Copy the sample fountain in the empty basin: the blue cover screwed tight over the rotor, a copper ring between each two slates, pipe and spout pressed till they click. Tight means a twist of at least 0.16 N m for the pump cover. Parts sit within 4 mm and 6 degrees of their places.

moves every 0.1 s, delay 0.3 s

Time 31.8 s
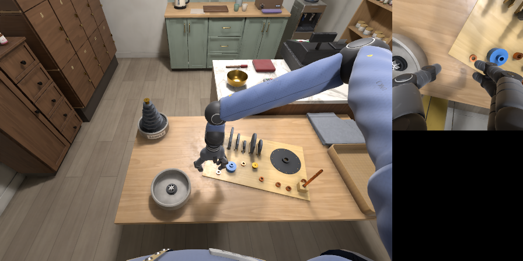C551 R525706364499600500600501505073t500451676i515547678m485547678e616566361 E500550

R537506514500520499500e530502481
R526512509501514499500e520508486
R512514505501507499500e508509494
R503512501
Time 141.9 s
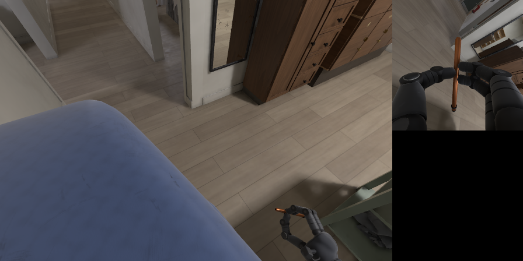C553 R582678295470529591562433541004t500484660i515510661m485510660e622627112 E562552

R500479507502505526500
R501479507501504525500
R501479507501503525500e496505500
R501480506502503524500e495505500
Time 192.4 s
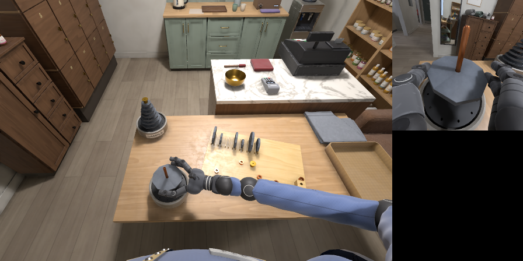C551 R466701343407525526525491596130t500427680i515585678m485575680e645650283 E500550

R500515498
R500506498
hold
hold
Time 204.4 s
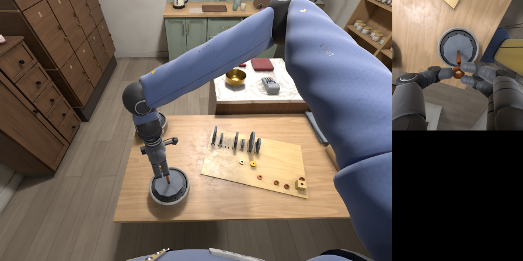C551 R461669343500600500530500405014t500480658i515515660m485517661e555543375 E500550

R503502501
R504502501
R504501500
R504501500t500504499m500493496
R503502500
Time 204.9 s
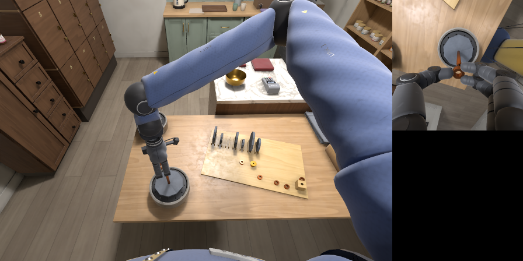C551 R463670343500600500530500405014t500480658i515515660m485517661e557543375 E500550

R502503500
R501503500
R500504500
R499504499
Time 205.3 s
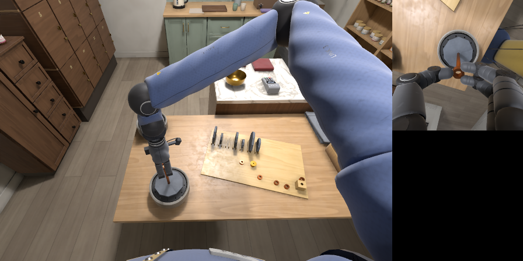C551 R464672344499600500530500405014t500480658i515515660m485517660e558544375 E500550

R499504499
R499504499
R499505499
R499504499
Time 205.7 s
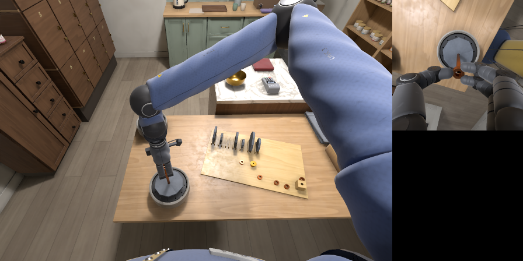C551 R464674344500600500530500405014t500480658i515515660m485517660e558546375 E500550

hold
hold
hold
R499505498
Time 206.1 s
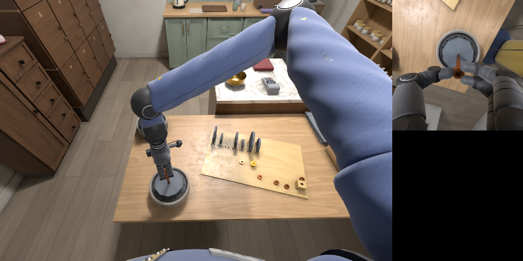C551 R464676344500600500530500405014t500480658i515515660m485517660e558547376 E500550

R499513498
R499521499
R499526499
R499529499
R499529499e496520499
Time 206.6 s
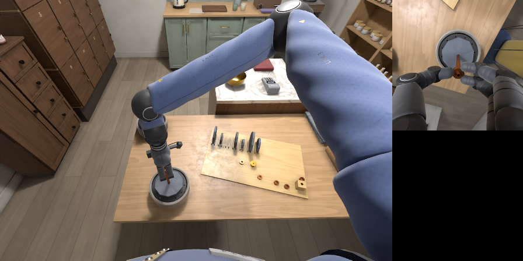C551 R464679344500600500530500405014t500480658i515515660m485517660e557551376 E500550

R499526499
R499523499
R499518498
R499511499
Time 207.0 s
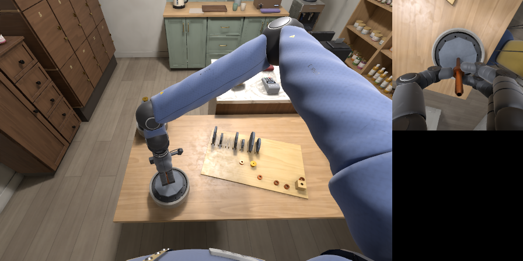C551 R464694344500600500530500405014t500480658i515515660m485517660e556561375 E500550

hold
hold
R499499499
hold
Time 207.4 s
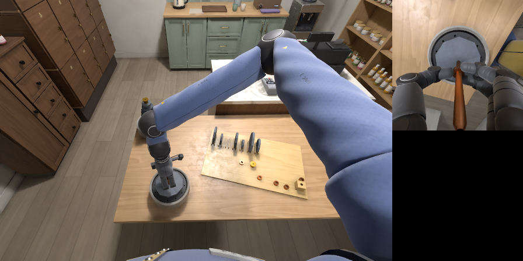C551 R464700344500600500530500405014t500480658i515515660m485517660e555565375 E500550

Rt500503499i500498499m500494496
Rt500501500i500499500m500498499
R499498499t500499500i500501500m500501500
R499497499t500498500i500502500m500502500
R499495499t500497500i500504500m500503500
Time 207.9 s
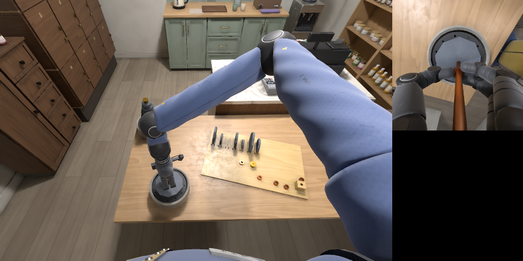C551 R464700344499600500530500405014t500480659i515515660m485517660e555565375 E500550

R499489499t500496500i500505500m500504500
R499481499t500489500i500514500m500512500
R499470499t500485504i500521506m500519506
R499461499t500482514i500522516m500520516
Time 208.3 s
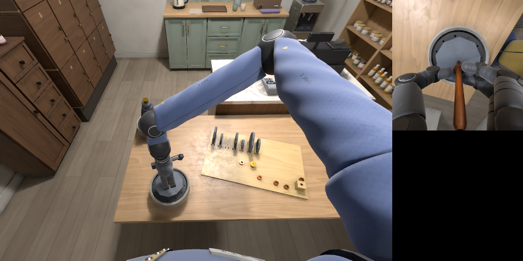C551 R464698344499600500530500405020t500476659i515518660m485520661e556564375 E500550

R499456498t500475517i500527517m500526516
R498454499t500473512i500528511m500527510e505464500
R499453499t500472505i500528503m500528503
R502456500t500472501i500523500m500526500
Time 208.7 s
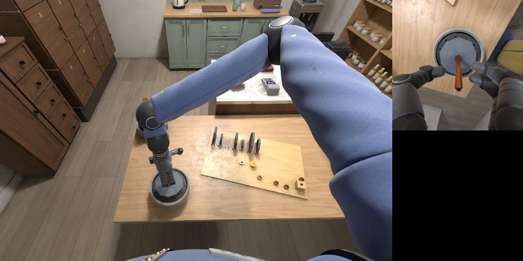C551 R465683344499600500530500405067t500455671i515545674m485544675e558554376 E500550

R514471507501502500500t500482500i500517500m500518500
R528488514502503501500
R538501518502504502500
R541507519503504502500t500499500e551502494
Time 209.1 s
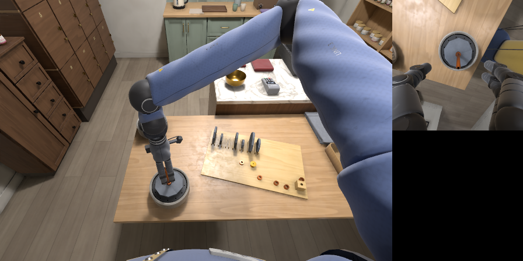C551 R467666345499600501529501404132t500421677i515575678m485576678e563540375 E500550

R541509519503504501500
R539507518503504501500
R538508518503504502500
R539508519504504502500
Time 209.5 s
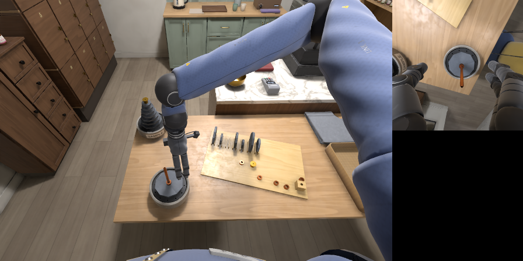C551 R483668353496600505523506403138t500419677i515579678m485580678e582540372 E500550

R540508519504504502500e549506484
R540508519504504502500e550505482
R540508518503504502500e550506480
R540507518503504502500
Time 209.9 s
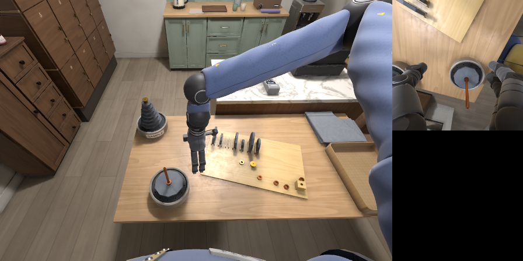C551 R500672361494599510517511402139t500418677i515579678m485580678e603543367 E500550

R540508519503504502500
R540509518503504503500
R539508519504505503500
R540508519504505502500e543508472
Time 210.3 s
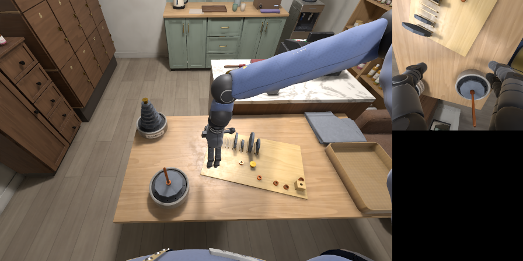C551 R518676370491599514511515402139t500418677i515579678m485580678e622546358 E500550

R540507519503504502500e541507471
R539507519503504503500e541508469
R539508518503504503500e540511467
R540507519504504503500e538509466
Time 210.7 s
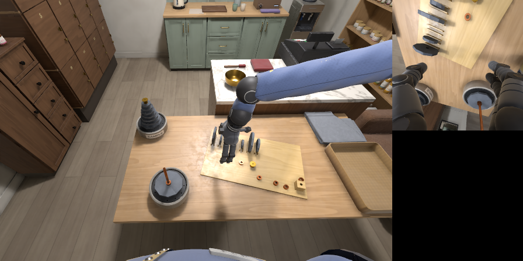C551 R534680378489597519504520402139t500418677i515579678m485580678e640550346 E500550

R540508518504504503500e535508467
R540508518503504503500
R539507519503504503500
R539508519503504503500
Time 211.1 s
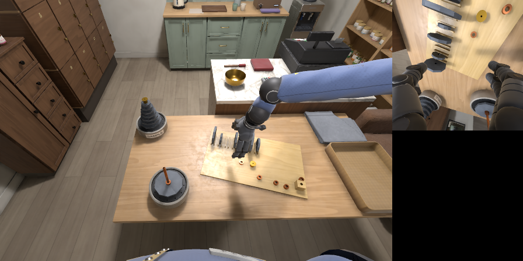C551 R551683386486596524498524403139t500418677i515579678m485580678e655551333 E500550

R540508519504504503500e525507470
R539508518504504503500
R533510515503503502500
R525511512502502502500
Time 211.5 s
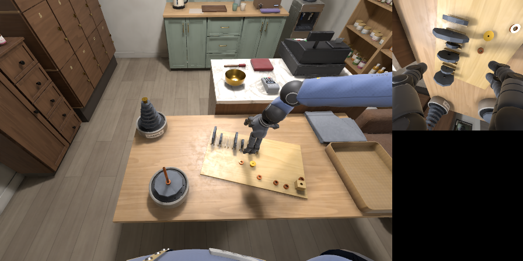C551 R568687395483594529491528404139t500418677i515579678m485580678e665554320 E500550

R513512507
R504511503501501500500
R499506500
hold
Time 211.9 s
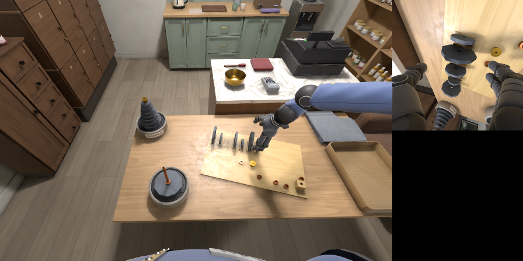C551 R579693401481593532487530405139t500418677i515579678m485580678e669557314 E500550

hold
R499498499
hold
hold
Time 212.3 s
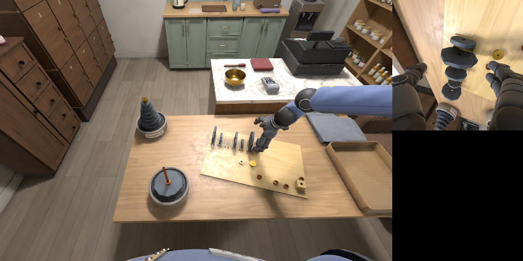C551 R579694401482593532487530406139t500418677i515579678m485580678e669558314 E500550

hold
R498498500
hold
R499498499
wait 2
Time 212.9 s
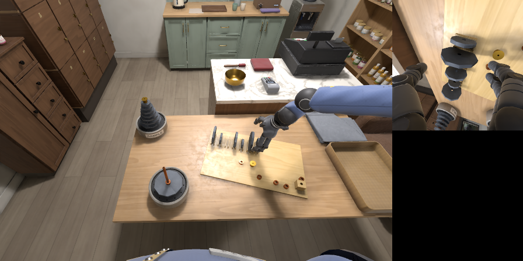C551 R579694401482593532487530406139t500418677i515579678m485580678e669558315 E500550

R500507500
R500516502
R501525504e494513507
R502529505e493514508
R501530506e493516508
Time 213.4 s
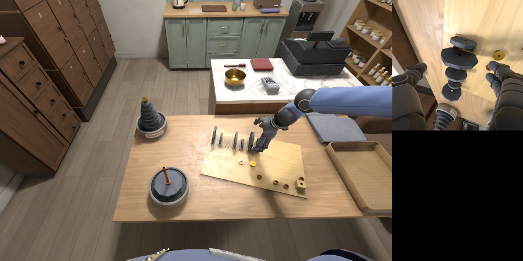C551 R580697402482593532487530406139t500418677i515579678m485580678e668560316 E500550

R501527506e493514508
R501520505
R500513502
R500506500
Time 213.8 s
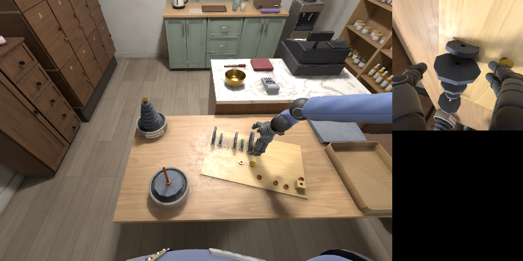C551 R581710404482593532487530405139t500418677i515579678m485580678e665566319 E500550

hold
hold
hold
R499499499500500501500
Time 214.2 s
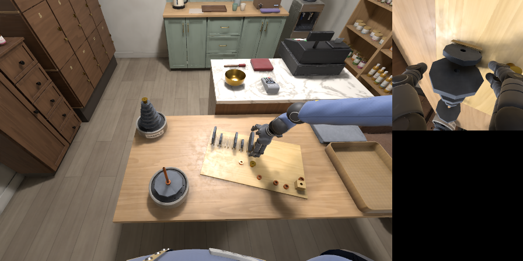C551 R581714405482593532487530406139t500418677i515579678m485580678e664568320 E500550

Rt500510502m500487502
Rm500481504
Rt500509501m500481503
Rt500506500m500481502
Rt500505500m500481501
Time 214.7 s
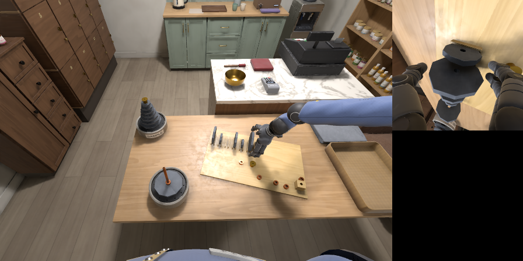C551 R581714405481593532487530406131t500423678i515579678m485574679e664569320 E500550

R499498500t500507500m500481501
Rt500510501m500481501
Rt500513502
Rt500517502m500481500
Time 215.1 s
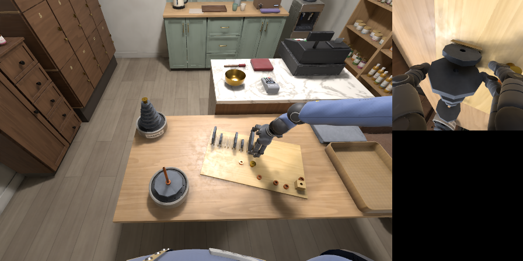C551 R581715405481593532487530405123t500426677i515579678m485562681e664569320 E500550

Rt500520503
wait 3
R499490498
R499480498
R497466499500501500500
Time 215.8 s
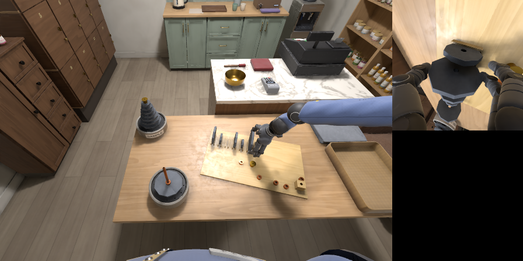C551 R581714406481593532486530406121t500428678i515579678m485564681e664569320 E500550

R495454497500502501500e507481492
R489444494499506505500e511477487
R483441491497511509500e513479484
R474448486495518513500
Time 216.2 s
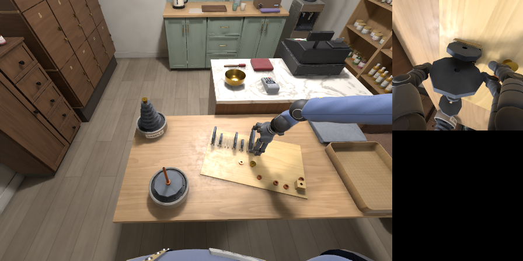C551 R580705405481593533485530406120t500430679i515579678m485566681e667563317 E500550

R466457481494523517500
R461471478492526520500
R459480477491527522500e507507488
R459487477490526522500
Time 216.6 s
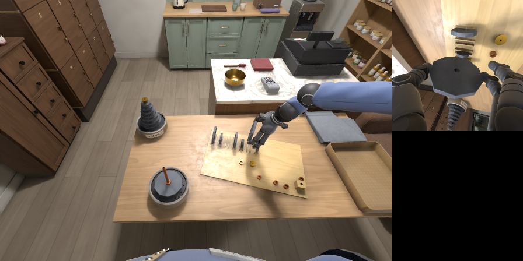C551 R570682400473590533458520411120t500430679i515579678m485566681e672557311 E500550

R459488477489525522500
R459489477487525523500
R459489477486525523500e504514492
R460489477486524522500e502513494
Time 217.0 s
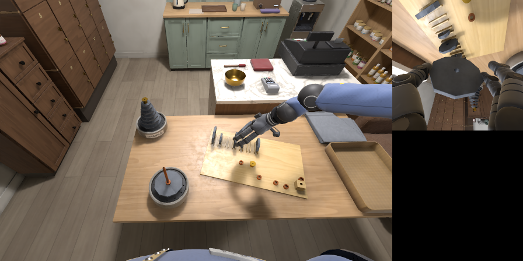C551 R555676392461585534428495431120t500430679i515579678m485566681e674561307 E500550

R459489476485523522500e502515494
R459489477483522523500e501516495
R460490477482521523500e499518496
R460490477482521522500e499518497
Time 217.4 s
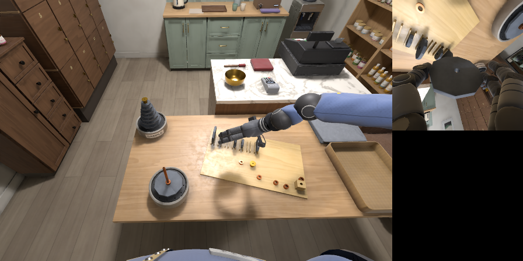C551 R538672383448578535416459465120t500430679i515579678m485566681e674567306 E500550

R460490477481520522500e497518499
R459490476480519522500
R459490477479518522500
R460490477478517521500
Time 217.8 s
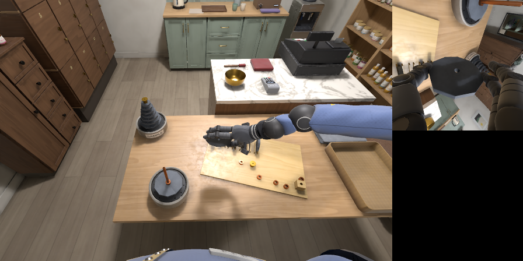C551 R519668373434567534432428511120t500430679i515579678m485566681e672574307 E500550

R459490476477516522500
R460491477477515521500e491525503
R460491477476514521500e489524505
R459490476475513521500e488525506
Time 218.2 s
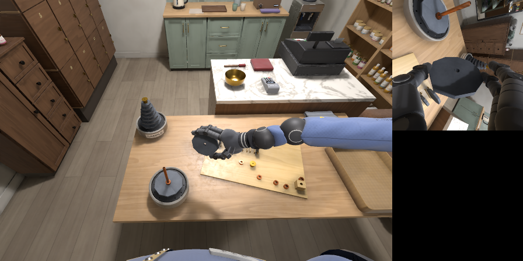C551 R504664364425557533460421546120t500430679i515579678m485566681e669584309 E500550

R459490477474512521500
R459491477473511521500
R460492477473510520500
R462494478475508518500e482533503
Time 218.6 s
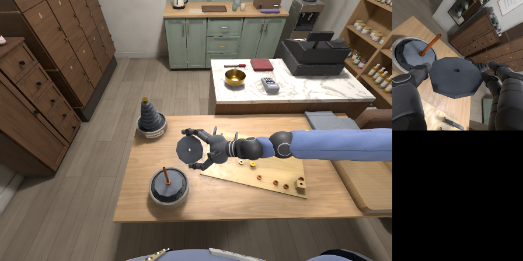C551 R487660355416545531495437578120t500430679i515579678m485566681e663595313 E500550

R466498481477506516500e482530502
R475510486483504512500e486528498
R484520490490503508500e490525494
R493521494495501504500
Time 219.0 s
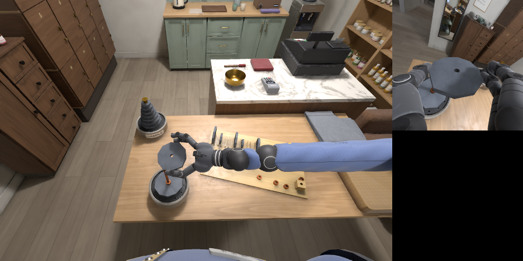C551 R471657347409532528519473594120t500430679i515579678m485566681e654609316 E500550

R498515497
R499507498
hold
hold
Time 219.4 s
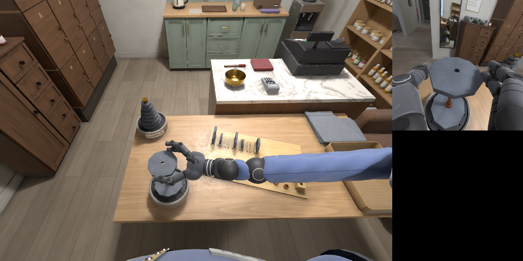C551 R465665344407526526524490596120t500430679i515579678m485566681e651617314 E500550

hold
R499501499
R500503498
R500504498
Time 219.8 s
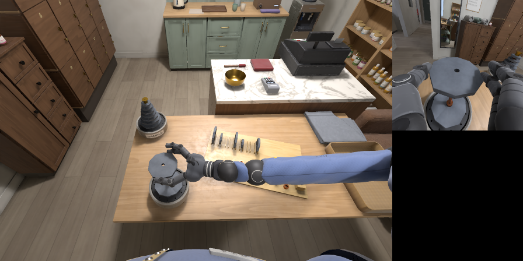C551 R465666343407526526524490596120t500430679i515579678m485566681e651618314 E500550

R500504499
R499504499
R499504499
R499504498
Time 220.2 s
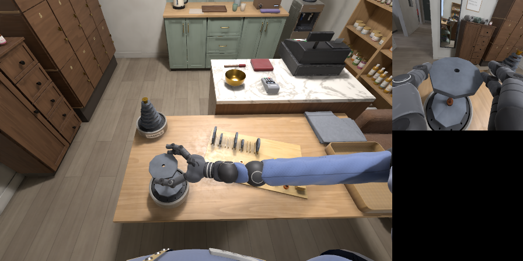C551 R465668343407526526524490596120t500430679i515579678m485566681e651619313 E500550

R499504498
R499504499
R499504499
R499502499
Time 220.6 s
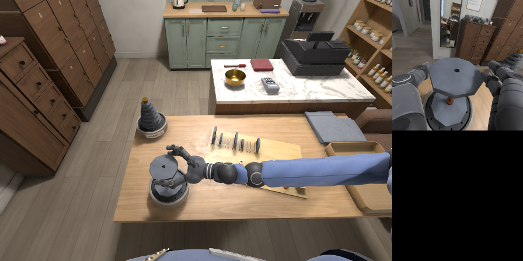C551 R465671343407526526524489596120t500430679i515579678m485566681e650620313 E500550

hold
hold
hold
hold
